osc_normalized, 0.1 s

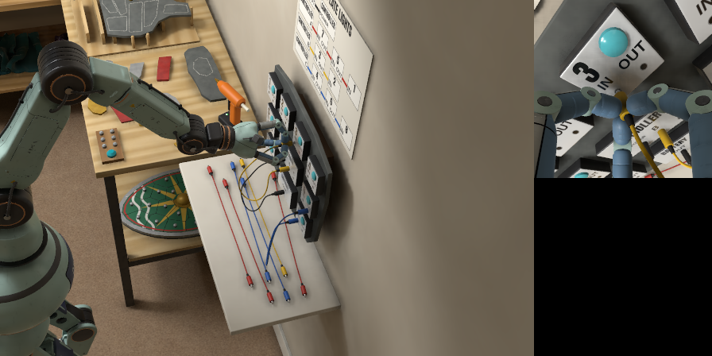R 666 -26 1171, 95 -9 -29, -30 -23 -93, 8, tips 0 -10 131, 11 6 132, -12 6 131. Base. Camera 168 -1186 2425, 24 63 -74, 95 -31 5

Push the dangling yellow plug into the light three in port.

[0.026, -0.001, 0.002, 0.000, 0.000, 0.000, 1.00, 0.000, -0.002, 0.008, 0.000, 0.000, 0.000, 0.000, 0.000, 0.000, 0.000, 0.000, 0.000]
